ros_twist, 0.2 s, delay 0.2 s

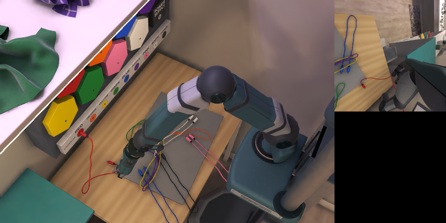R 524 257 270, 55 -36 -76, -8 88 -47, 34, tips 15 13 111, 15 81 112, 7 43 74. Base. Camera 95 681 1493, 27 -48 -83, -86 -51 1

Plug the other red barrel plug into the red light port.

twist: {linear: {x: 0.149, y: -0.060, z: -0.202}, angular: {x: 0.46, y: -0.29, z: -0.60}}
gripper: {position: 0.016}
thumb: {thumb_x: 0.002, thumb_y: 0.027, thumb_z: -0.005}
index: {index_x: 0.003, index_y: -0.030, index_z: -0.005}
middle: {middle_x: 0.000, middle_y: 0.000, middle_z: 0.000}
cmd_vel: {linear: {x: 0.000, y: 0.000}, angular: {z: 0.00}}
